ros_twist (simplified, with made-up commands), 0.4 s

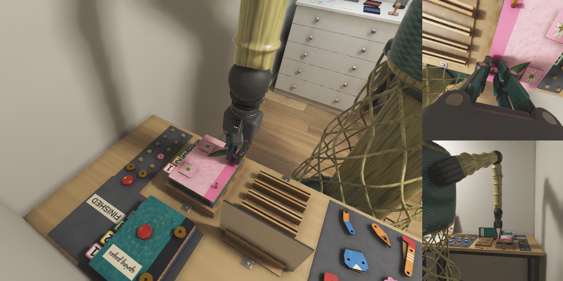R 586 -115 900, 0 0 -100, 56 -83 0, 15. Base. Camera 834 220 1375, -31 -62 -72, -91 42 3

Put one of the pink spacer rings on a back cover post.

twist: {linear: {x: -0.001, y: -0.001, z: -0.031}, angular: {x: 0.00, y: -0.01, z: 0.00}}
gripper: {position: 0.012}
cmd_vel: {linear: {x: 0.000, y: 0.000}, angular: {z: 0.000}}
